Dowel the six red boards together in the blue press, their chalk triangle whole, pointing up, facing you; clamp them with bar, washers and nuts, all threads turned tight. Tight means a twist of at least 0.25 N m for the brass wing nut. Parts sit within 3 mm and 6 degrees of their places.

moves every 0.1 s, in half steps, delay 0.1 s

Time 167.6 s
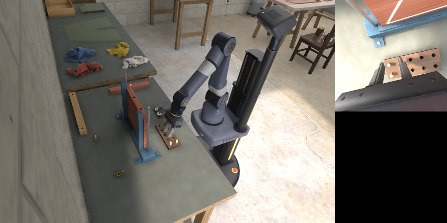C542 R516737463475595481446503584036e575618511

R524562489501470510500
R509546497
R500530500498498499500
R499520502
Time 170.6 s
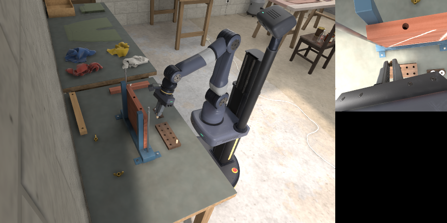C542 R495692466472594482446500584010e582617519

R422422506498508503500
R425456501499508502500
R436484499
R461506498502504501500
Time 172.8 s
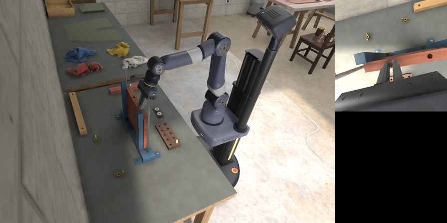C542 R477689466470594483451500587010e570619514

R499504502
hold
hold
R501502503500500500518
hold
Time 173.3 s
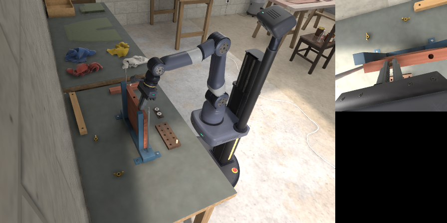C542 R477689466470594483451500587012e570619514

hold
R500498500
R500496500
R502492501
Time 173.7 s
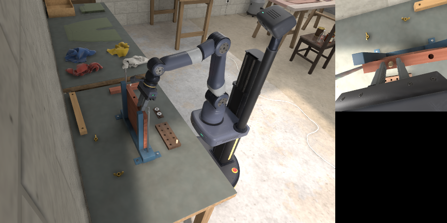C542 R477690466470594483451500587028e570619514

R502482501
R502466501
R508464503
R534482503501498503500
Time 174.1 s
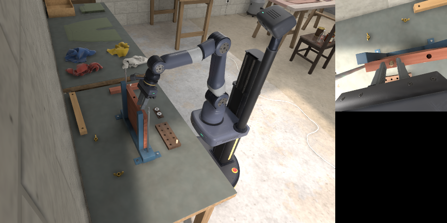C542 R477685466470594483451500587028e571619514

R562512504501494503500
R577544503502492501500
R584574500503490499500
R583594497501490498500
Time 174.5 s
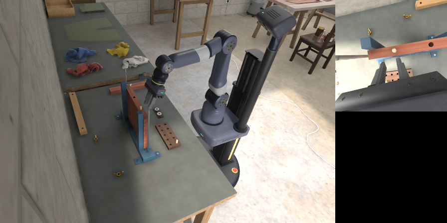C542 R490690467469594483447498585028e582617519

R579600497501490498500
R575604494501490498500
R573604495499490497500
R572604497499488497500
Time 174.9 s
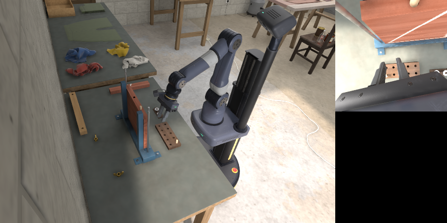C542 R507712466471594482441498581028e585616520

R573604498499488497500
R572598499498490499500
R564588501496490499500
R548578503498492499500
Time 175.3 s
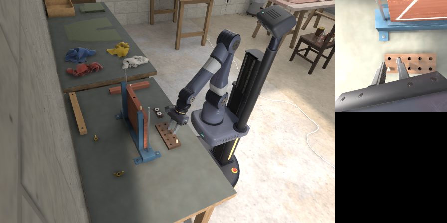C542 R523734465474594479435499576028e581617516

R532568502498494499500
R516550501
R504534501
R500520500
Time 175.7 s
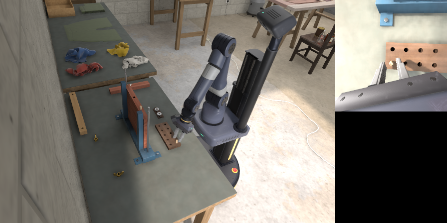C542 R529747465475594477432500574028e574619508

R499512502
hold
hold
hold
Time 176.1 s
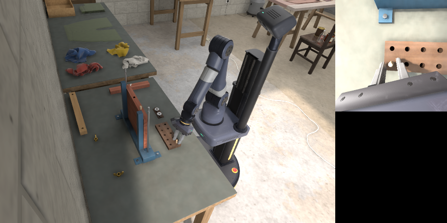C542 R528750465475594477432500574028e572619507

R500498500500500500472
hold
hold
hold
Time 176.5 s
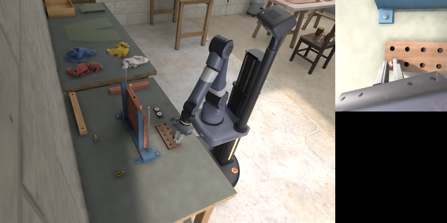C542 R528750465475594477432500574011e572619507

hold
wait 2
R502494501
R502486501
R499476502
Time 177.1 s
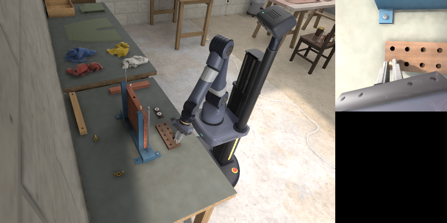C542 R529748465475594477432500574010e574619508

R495464504
R484446506500504500500
R466434511503510499500
R446422517503514499500
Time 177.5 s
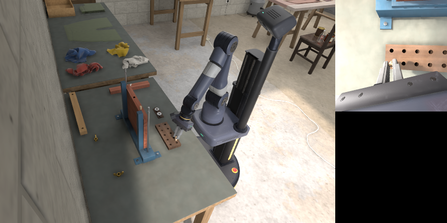C542 R525737466474594478435500576010e581617516

R434416524503518499500
R425406530503520499500
R423404533502518501500
R422402535502518501500
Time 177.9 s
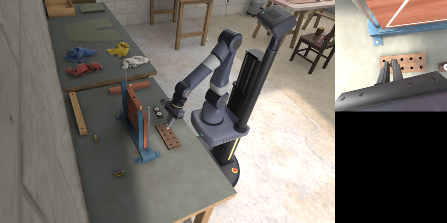C542 R509717472472595483445499584010e586616522

R421402537502520501500
R420402538501520503500
R421406537501520503500
R417406539499520504500
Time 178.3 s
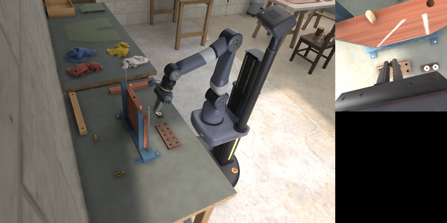C542 R492696480469594487458499591010e585616521

R414414540499520504500
R411430537499518502500
R413452531499516502500
R425480523498514499500
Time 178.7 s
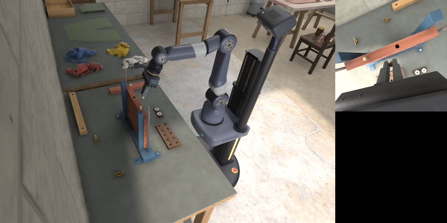C542 R474681488467594490470499595010e574618519

R448500514498510499500
R474510507
R494512501
hold
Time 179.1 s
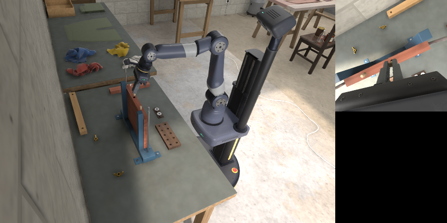C542 R466682490467594491475500597010e568619517

hold
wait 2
R499504502
R499508502
R499510502
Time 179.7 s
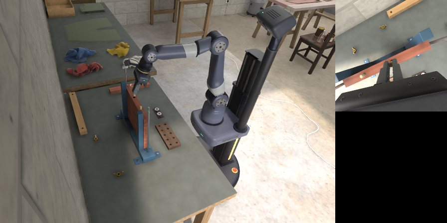C542 R466683489467594491474500597010e568619517

R500510500
R500512500
R500512500
R502510501
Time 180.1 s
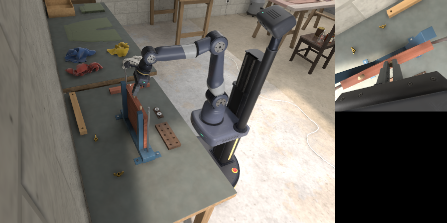C542 R466686489467594491474500597010e567619517

R502510501
R499510502
R499510502
R502510501
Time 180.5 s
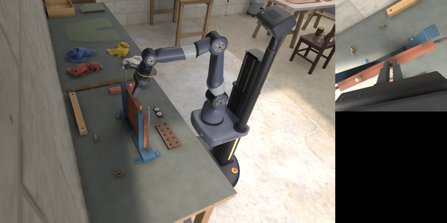C542 R466688489467594491474500597010e567619517

R502508501
hold
hold
R500502500500500500540
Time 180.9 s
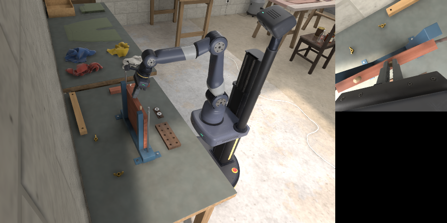C542 R466689489467594491474500597010e567619517

R500500500500500500540
R500500500500500500540
R501498503500500500540
R501498503500500500532
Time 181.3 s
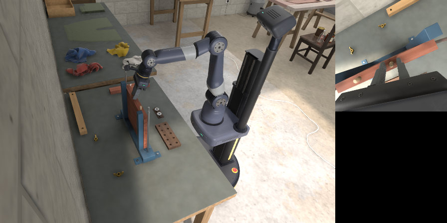C542 R466690489467594491474500597038e567619517

hold
R502492501
R502484501
R502464501
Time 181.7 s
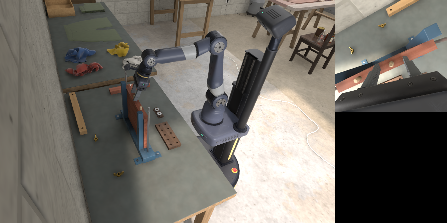C542 R466688489467594491475500597061e567619517

R501452510501500498500
R502466549502498494500
R500490591502496489500
R498514613503496485500
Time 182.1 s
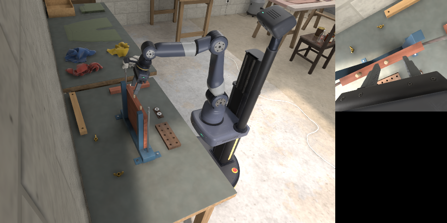C542 R466681500471595492473500596061e567619519

R494532618504496483500
R491544620505496484500
R488548617504496486500
R485556614503496488500
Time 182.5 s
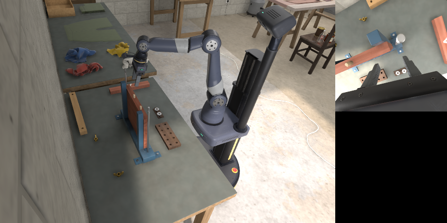C542 R464690525482598493470501595061e559621525

R479560613505496489500
R475562608505496489500
R473566607504496491500
R473568607504496491500
